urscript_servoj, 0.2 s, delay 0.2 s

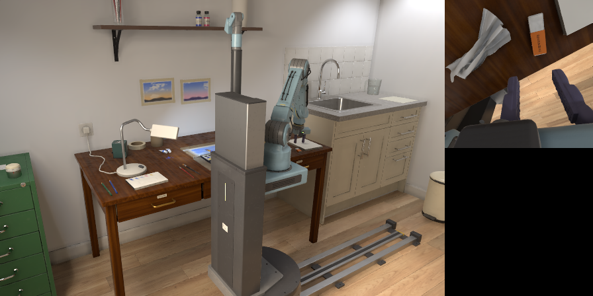R joints -31 42 3 112 2 24 -50, 467 282 84, 4 13 -99, 93 -35 -1, 41. Torso joints 510. Base. Camera -977 -1189 731, 49 81 -33, 85 -52 1
servoj([-0.5334, 0.7304, 0.0539, 1.9560, 0.0354, 0.4149, -0.8698])
rq_move(110)
set_torso([0.510])
set_base([0.000, 0.000, 0.0000])

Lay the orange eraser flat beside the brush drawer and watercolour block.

servoj([-0.5483, 0.8523, 0.0472, 1.8186, 0.0242, 0.4320, -0.8620])
rq_move(120)
